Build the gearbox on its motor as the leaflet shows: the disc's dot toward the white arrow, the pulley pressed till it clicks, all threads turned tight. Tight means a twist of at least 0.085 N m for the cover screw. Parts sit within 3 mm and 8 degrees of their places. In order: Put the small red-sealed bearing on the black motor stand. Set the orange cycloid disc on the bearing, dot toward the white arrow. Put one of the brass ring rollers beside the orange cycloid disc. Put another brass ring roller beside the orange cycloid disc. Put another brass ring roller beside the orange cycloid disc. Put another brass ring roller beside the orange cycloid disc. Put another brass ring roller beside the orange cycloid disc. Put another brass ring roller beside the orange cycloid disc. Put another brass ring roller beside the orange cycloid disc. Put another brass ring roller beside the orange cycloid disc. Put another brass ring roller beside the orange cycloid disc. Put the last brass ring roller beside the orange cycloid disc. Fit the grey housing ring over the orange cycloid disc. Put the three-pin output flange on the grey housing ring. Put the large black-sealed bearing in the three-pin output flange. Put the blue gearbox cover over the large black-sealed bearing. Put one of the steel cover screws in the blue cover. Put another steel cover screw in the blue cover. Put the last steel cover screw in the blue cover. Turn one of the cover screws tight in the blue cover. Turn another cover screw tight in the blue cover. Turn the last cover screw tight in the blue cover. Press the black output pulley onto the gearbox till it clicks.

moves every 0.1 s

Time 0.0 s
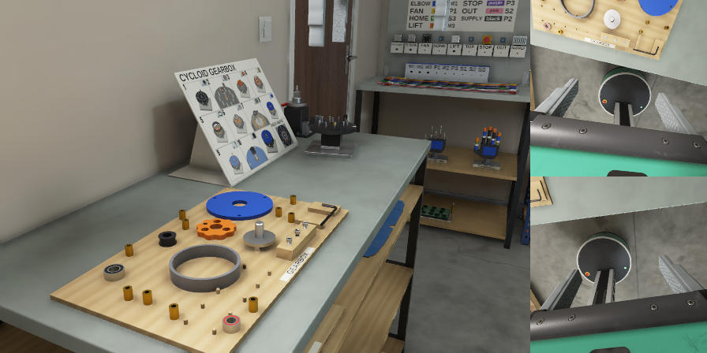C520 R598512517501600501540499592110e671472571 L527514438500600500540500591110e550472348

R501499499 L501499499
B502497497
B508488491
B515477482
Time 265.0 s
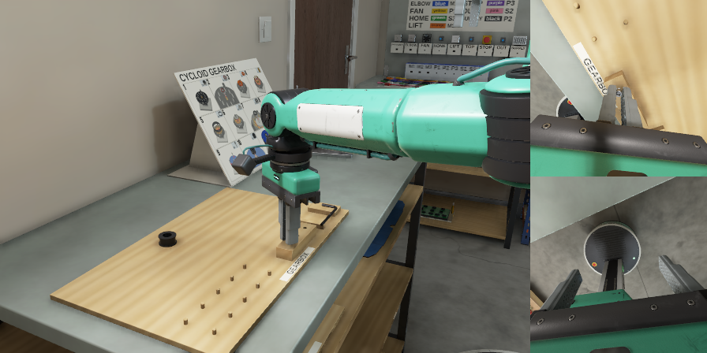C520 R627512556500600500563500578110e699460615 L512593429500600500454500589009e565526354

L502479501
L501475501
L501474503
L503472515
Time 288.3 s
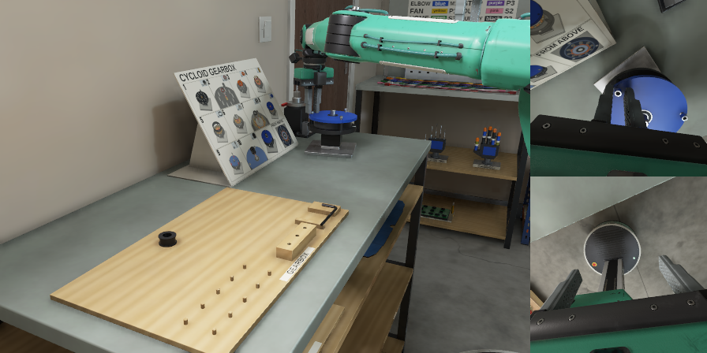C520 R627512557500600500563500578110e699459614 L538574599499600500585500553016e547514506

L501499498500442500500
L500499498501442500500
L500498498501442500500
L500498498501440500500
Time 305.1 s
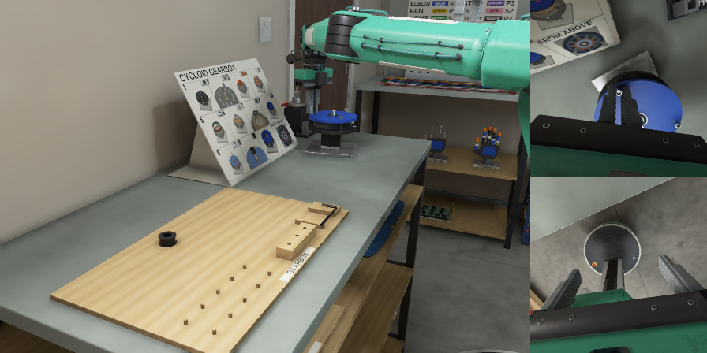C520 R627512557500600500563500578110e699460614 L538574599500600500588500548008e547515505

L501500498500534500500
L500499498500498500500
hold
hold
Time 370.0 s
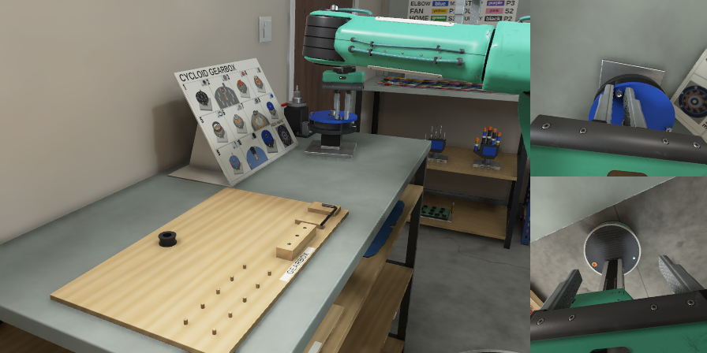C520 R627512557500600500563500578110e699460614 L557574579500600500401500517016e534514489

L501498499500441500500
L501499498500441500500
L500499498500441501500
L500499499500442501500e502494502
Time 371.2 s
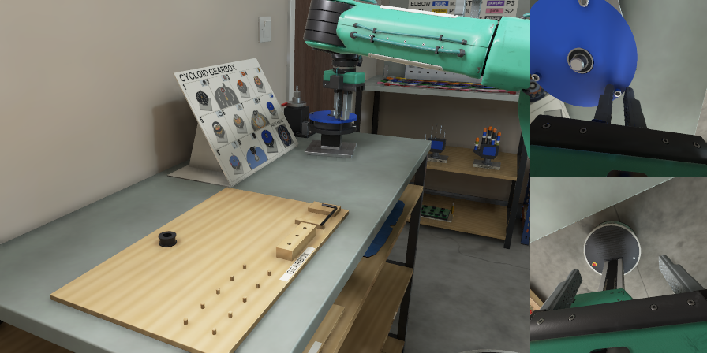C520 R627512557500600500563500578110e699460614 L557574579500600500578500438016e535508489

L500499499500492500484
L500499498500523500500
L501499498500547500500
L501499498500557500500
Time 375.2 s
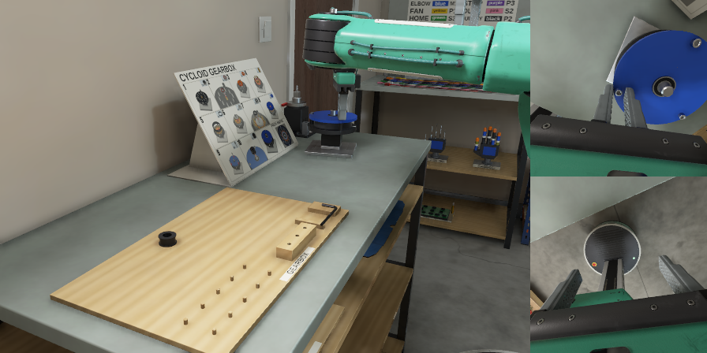C520 R627512557500600500563500578110e699460614 L557574579500600500493500600017e534515489

L501499499500441501500
L501499499500441501500
L500499499500441500500
L500499498501441500500
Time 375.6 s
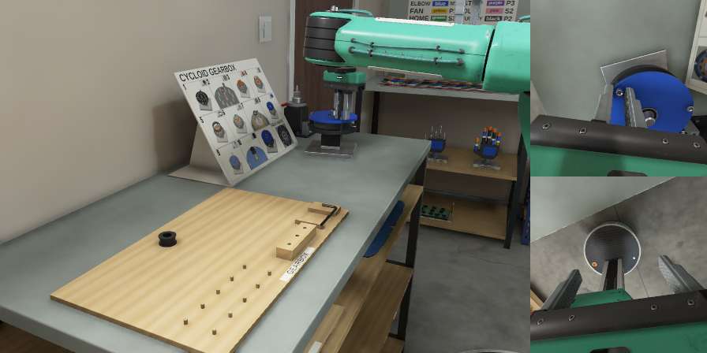C520 R627512557500600500563500578110e699460614 L557574579500600499418500558017e534515489

L500499498501441501500
L500499499500441501500e501496500
L501499499500440500500
L501499499500440500500
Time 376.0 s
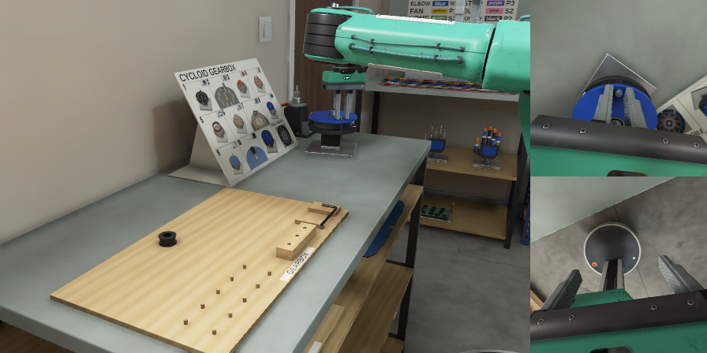C520 R627512557500600500563500578110e699460614 L557574579500600500404500473017e534513489

L500499498500441500500
L500498499500441501500
L500499499500441501500e502493501
L500499499501442500500
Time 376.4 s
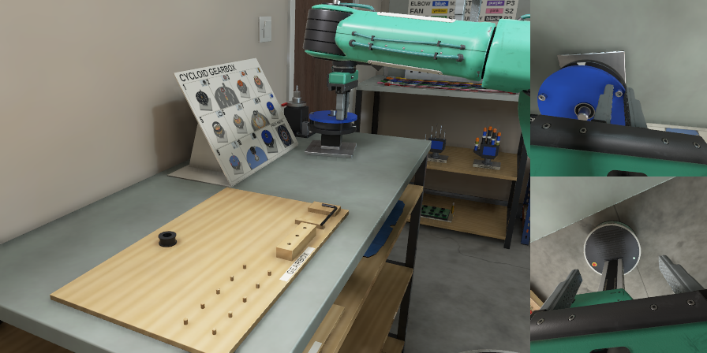C520 R627512557500600500563500578110e699460614 L557574579500600500460500408017e535511489

L500499498500440500500
L500498498500440500500
L501499499500440501500
L500499499500441501500
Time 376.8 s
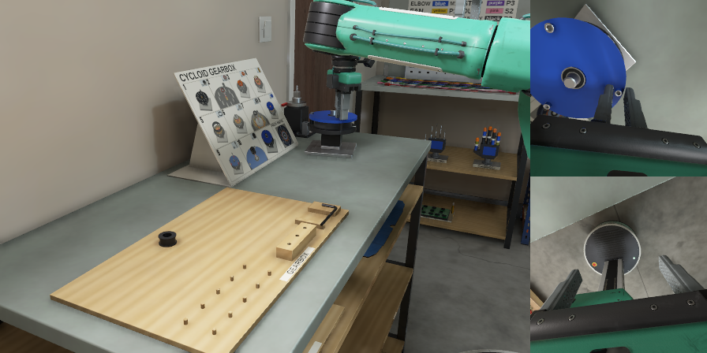C520 R627512557500600500563500578110e699460614 L557574579500600500546500411017e535509489

L501499499500445500500
L500499498500466500500
L500499498500492500484
L500499499500522500500
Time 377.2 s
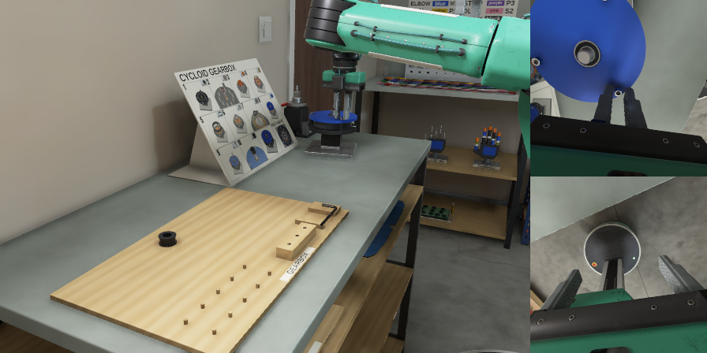C520 R627512557500600500563500578110e699460614 L556574579500600500583500445009e535507489

L501499499500547499500
L501499498500558499500
L501499498500560500500
L501500498500558500500
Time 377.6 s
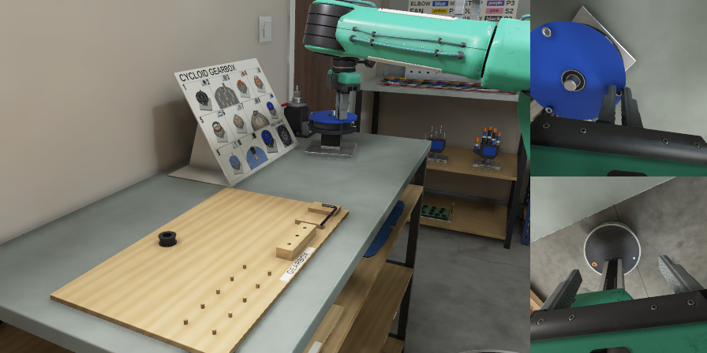C520 R627512557500600500563500578110e699460614 L556574579500600500520500402009e535510489

L501500498500558499500
L501500498500559499500
L501500498500560499500
L501500498500559500500e500502500
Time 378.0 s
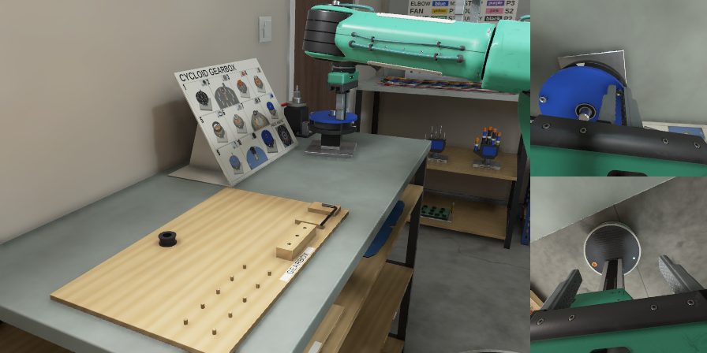C520 R627512557500600500563500578110e699460614 L556574579500600500438500422009e534512489

L501500498500559500500
L501500498500559499500
L501500498500559499500
L501500498500559499500
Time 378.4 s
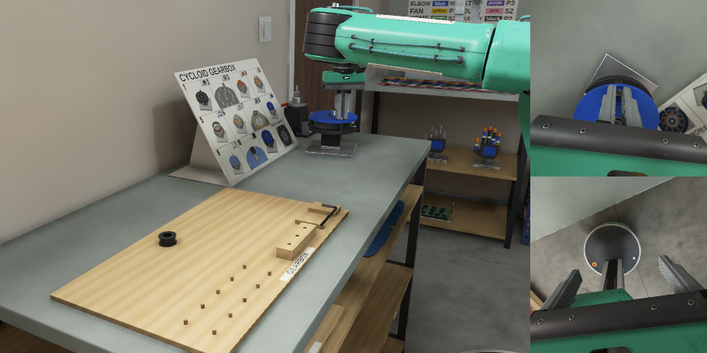C520 R627512557500600500563500578110e699460614 L556574579500600500400500500009e534513488

L501500498500559500500
L501500498500559500500
L501500498499559500500
L501500498499560499500
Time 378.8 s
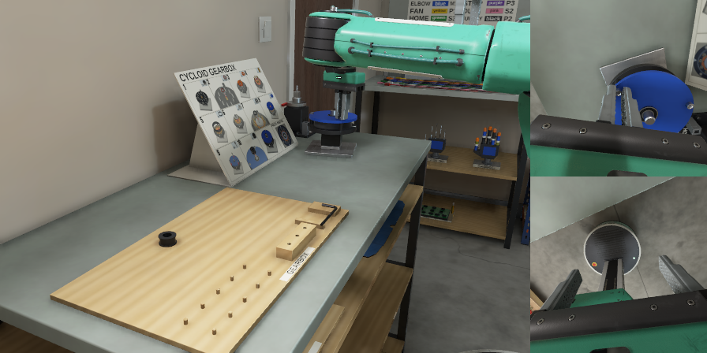C520 R627512557500600500563500578110e699460614 L556574579499600500436500577009e534515489

L501500498500559499500
L501500498500559499500
L501500498500559500500
L501500498499559500500
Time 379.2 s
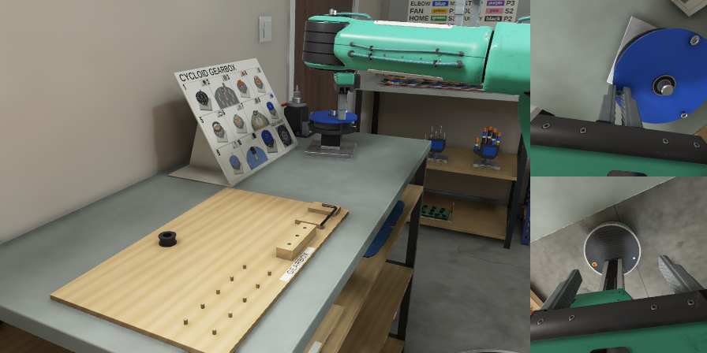C520 R627512557500600500563500578110e699460614 L556574579500600500519500598009e534516488

L501500498499560500500
L501500498500560499500
L501500498500559499500
L501500498500559500500e501499502
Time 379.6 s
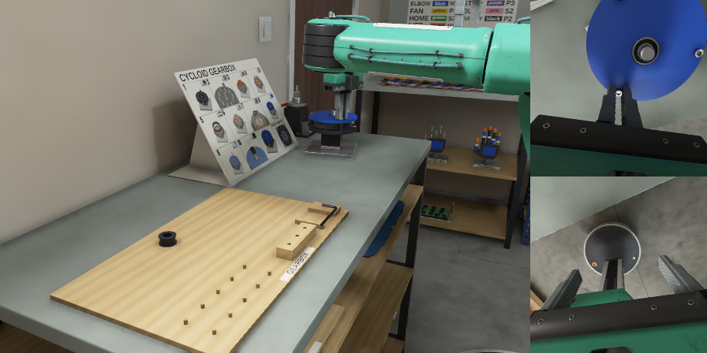C520 R627512557500600500563500578110e699460614 L556574579500600500589500547009e534518488

L501500498500554500500
L501500498499535500500
hold
L501500498500502500500
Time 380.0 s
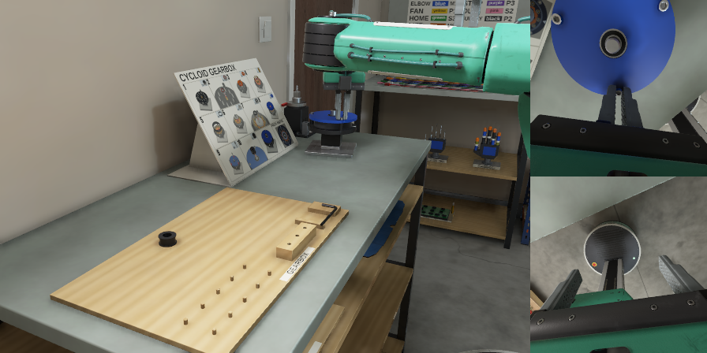C520 R627512557500600500563500578110e699460614 L556574579500600500600500496009e534517489

hold
L500499498
hold
hold
hold
L500499498500500500500
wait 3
L500499498500496500510
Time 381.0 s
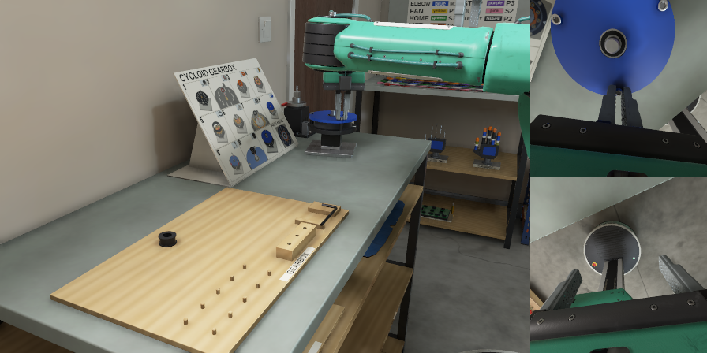C520 R627512557500600500563500578110e699460614 L556574579500600500600500496009e534517488

L501499498500475500507
L501500499500453500500
L501500499500443500500
L501499499500440500500
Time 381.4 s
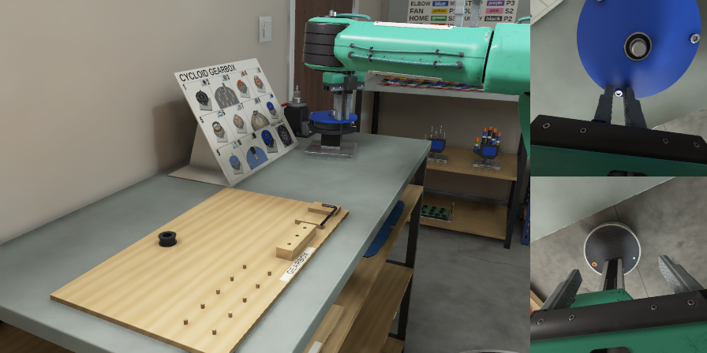C520 R627512557500600500563500578110e699460614 L557574579500600500586500551016e534517489

L500499499500440500500
L500499499500441501500
L500499498500441501500
L501498498501441500500
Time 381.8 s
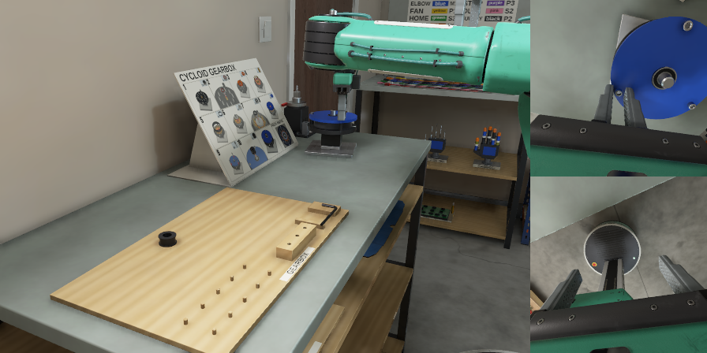C520 R627512557500600500563500578110e699460614 L557574579500600499514501599016e534516489

L500499499501441500500
L500499499500442500500e501496501
L501499499500441500500
L501499499500441501500
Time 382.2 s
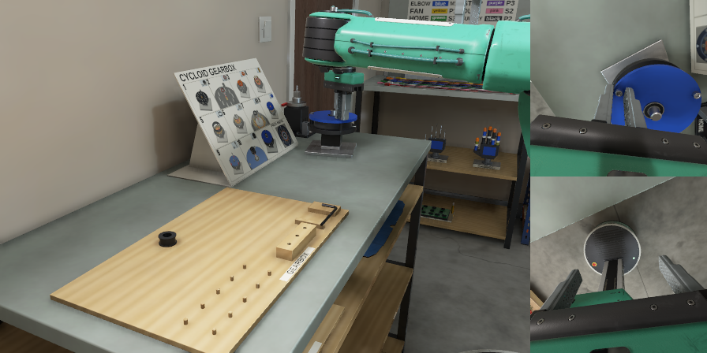C520 R627512557500600500563500578110e699460614 L557574579500600500433500574016e534515489

L500500498500441501500
L500499499501441500500
L500499499501441500500
L500499498500440500500
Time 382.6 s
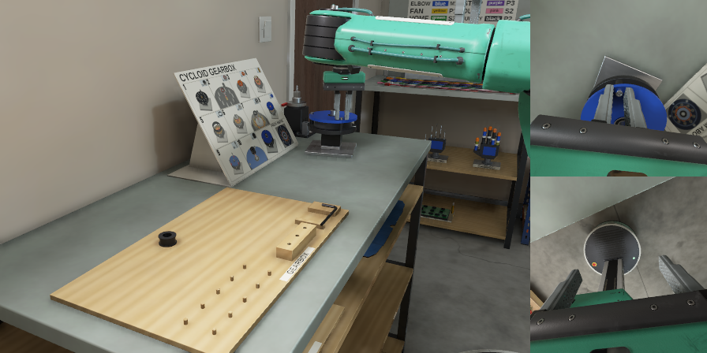C520 R627512557500600500563500578110e699460614 L557574579500600500400500494016e534514489

L500499498500441501500e502495503
L500499499500441501500
L501498499500441500500
L501499499500441500500
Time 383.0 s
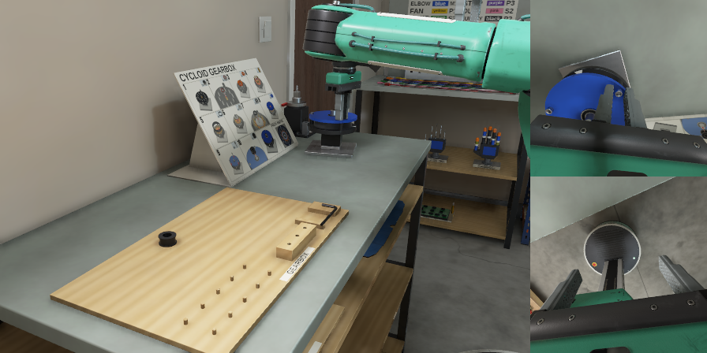C520 R627512557500600500563500578110e699460614 L557574579500600500441500419016e535512489

L500499498500441500500
L500499498500441500500
L500499498500441501500
L500499499500441501500e502493501
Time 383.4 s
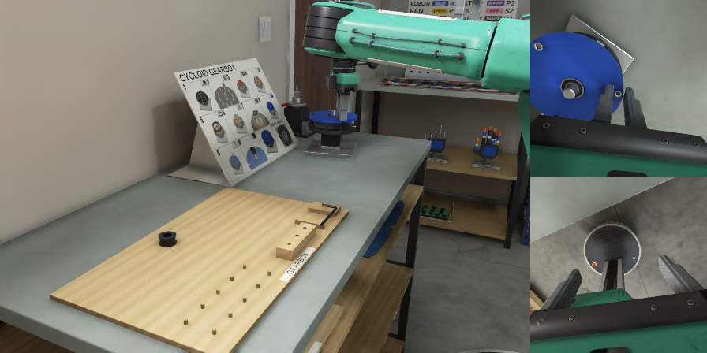C520 R627512557500600500563500578110e699460614 L557574579500600500525500403016e535510489

L500499499500441500500
L500499499500445500500
L501499499500465500500
L500499499500491500484
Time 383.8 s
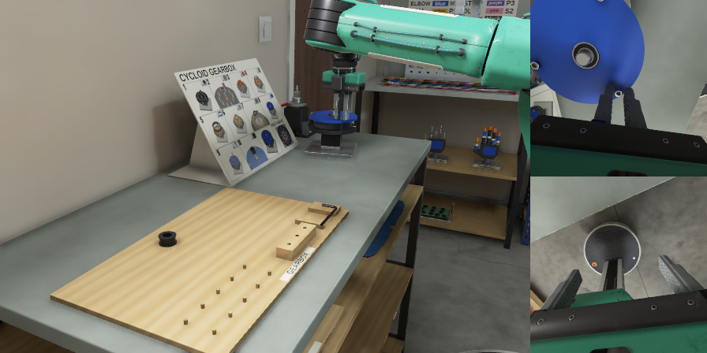C520 R627512557500600500563500578110e699460614 L557574579500600500583500445016e535508489

L500499498500523500500
L500499498500547500500
L501499498500557500500
L501499498500559500500
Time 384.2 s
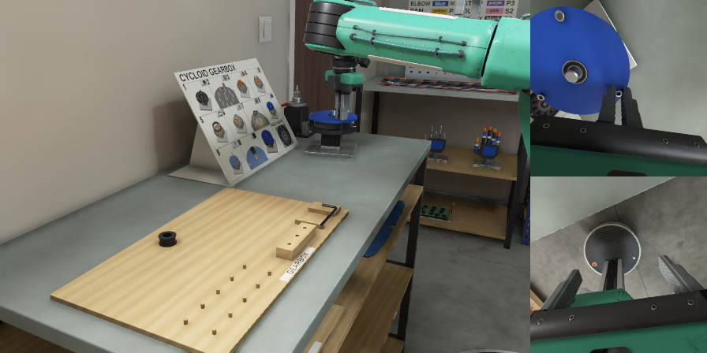C520 R627512557500600500563500578110e699460614 L557574579500600500541500409009e535509489

L501499498500559499500
L501499498500560499500
L501499498500559500500
L501499498500558500500
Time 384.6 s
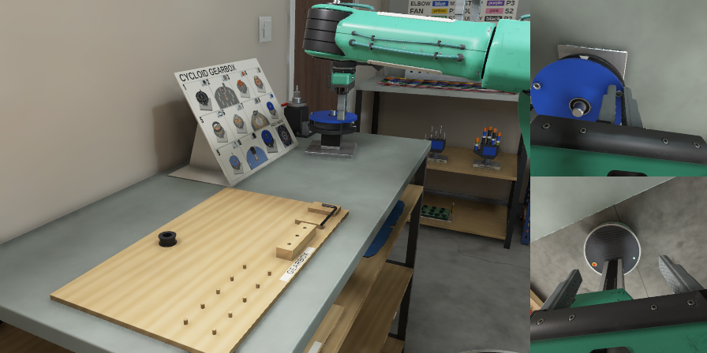C520 R627512557500600500563500578110e699460614 L556574579500600500456500410009e535512489

L501499498500559499500
L501499498500559499500
L501499498500559499500
L501499498500559499500e500502500
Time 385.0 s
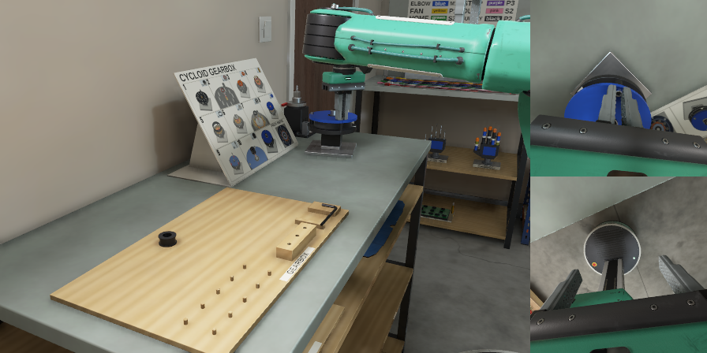C520 R627512557500600500563500578110e699460614 L556574579500600500403500478009e534514489

L501499498500559499500
L501499498500559500500
L501499498500558500500
L501499498500559499500
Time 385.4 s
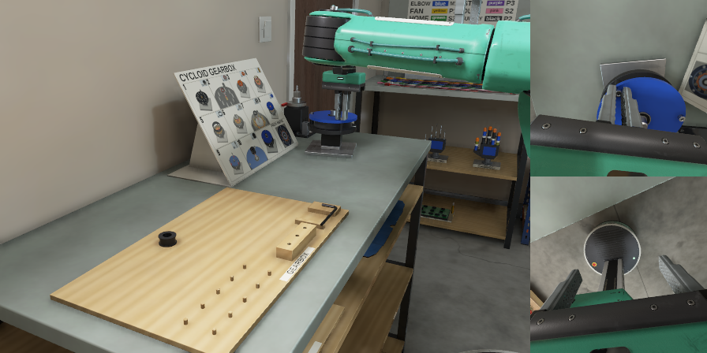C520 R627512557500600500563500578110e699460614 L556574579500600500421500561009e534514488

L501499498499560499500
L501499498499559500500
L501499498500559500500
L501499498500559499500
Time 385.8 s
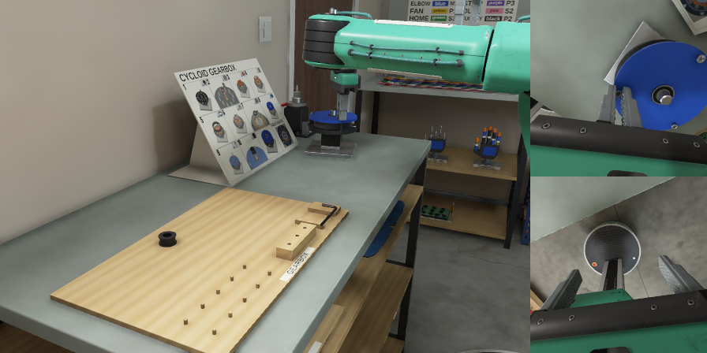C520 R627512557500600500563500578110e699460614 L556574579500600500497500600009e534516488

L501499498500560499500
L500499498500497500500
hold
hold
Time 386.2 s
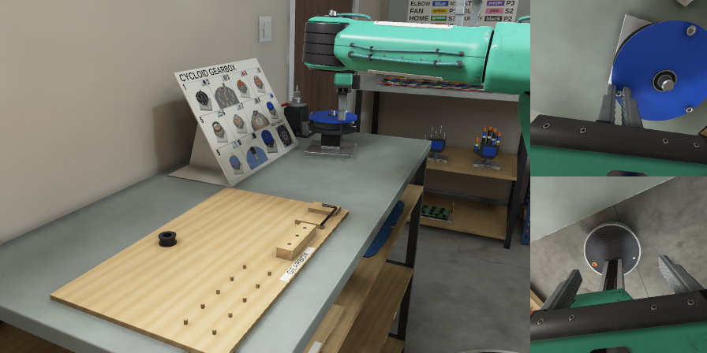C520 R627512557500600500563500578110e699460614 L557574579500600500517500598009e534517488

hold
hold
L500499499500514500500
L500499499500529500500
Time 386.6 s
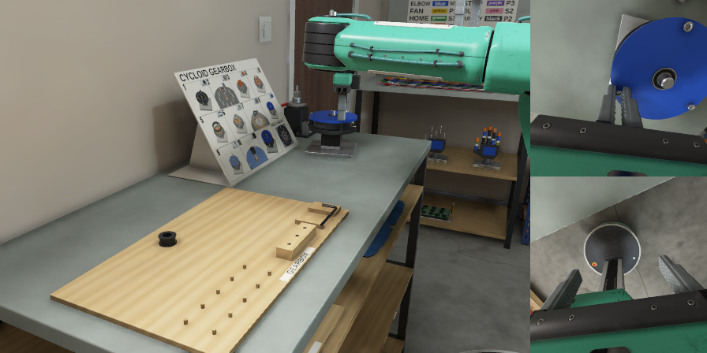C520 R627512557500600500563500578110e699460614 L556574579500600500530500595009e534517488

L500499499500534500500
L500499498500534500500
L501499498500534500500
L501499498500534500500
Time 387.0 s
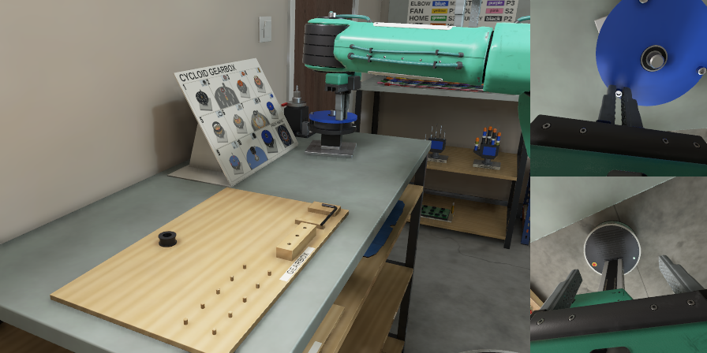C520 R627512557500600500563500578110e699460614 L556574579500600500573500568009e534517488

L500499498500534500500
L500499499500534500500
L500499499500534500500
L500499499500534500500
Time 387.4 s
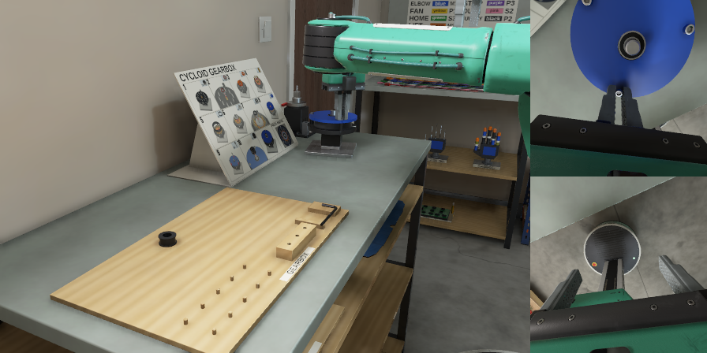C520 R627512557500600500563500578110e699460614 L556574579500600500597500524009e534518488

L501499498500535500500
L501499498500532500500
L500499499500520500500
hold
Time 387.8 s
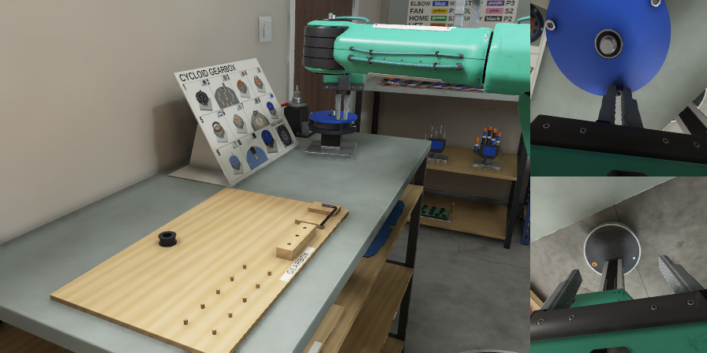C520 R627512556500600500563500578110e699460614 L556574579500600500599500487009e534518488

hold
hold
L501499499501500500510
L501499499501500500509
hold
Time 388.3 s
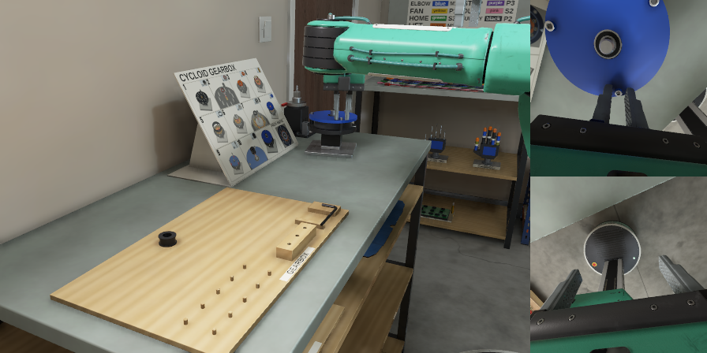C520 R627512557500600500563500578110e699460614 L556574579500600500599500487018e534518488

hold
L500494498
L500485498
L498479496
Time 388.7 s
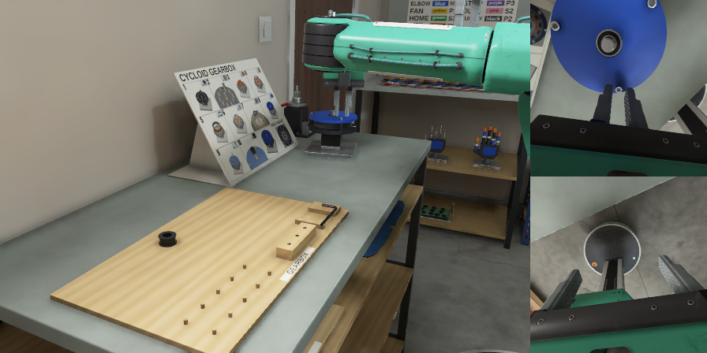C520 R627512557500600500563500578110e699460614 L556570579500600501599500487018e534517488

L495481491500499500500
L488487482500496500525
L481493471500492500500
L475498462500491500500
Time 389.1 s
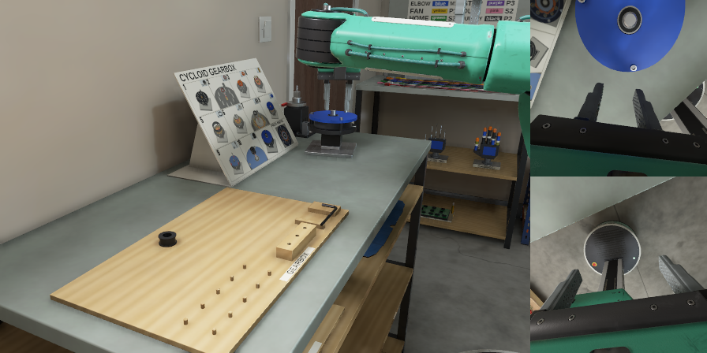C520 R627512557500600500563500578110e699460614 L550566570500600501600500495043e530514481

L471502457499493500500e483499459
L473503459499492500500
L478503466500489500500
L481503471500486500500
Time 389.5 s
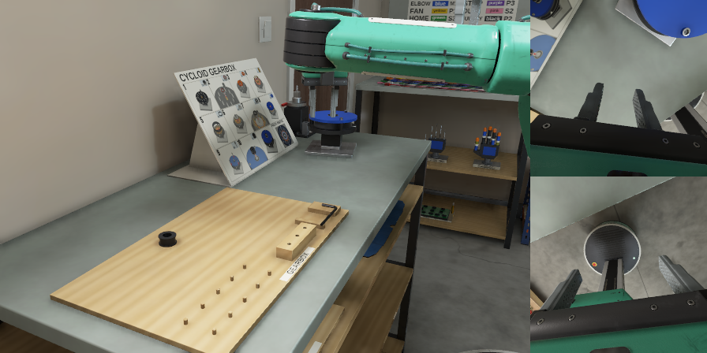C520 R627512556500600500563500578110e699460614 L539567554499600501600501509043e523514464

L481503472500485500500
L478504467500484500500
L474505461500485500500
L471506457500486499500
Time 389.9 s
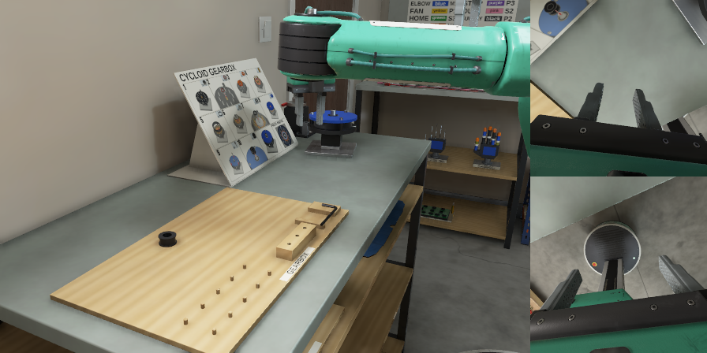C520 R627512556500600500563500578110e699460614 L528570540499600501595500532043e520516448

L470506456499486499500
L470505456499486500500e500500459
Re498501500 L471505457500486501500
L472505457500486500500e503503460
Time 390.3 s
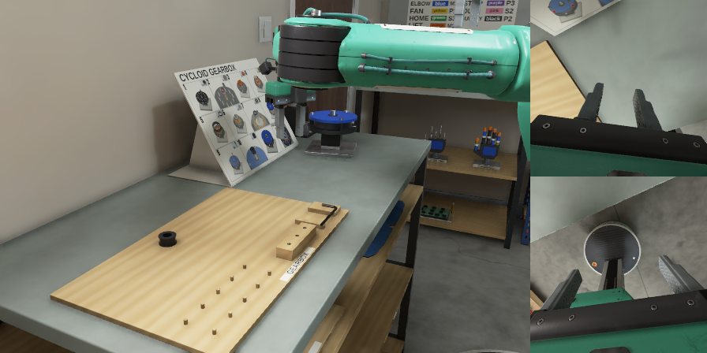C520 R627512556500600500563500578110e699461614 L515572521500600501586500551043e520516429

L471505456500485500500
L470507456499486500500
L470505458500486500500
L471506457500486500500
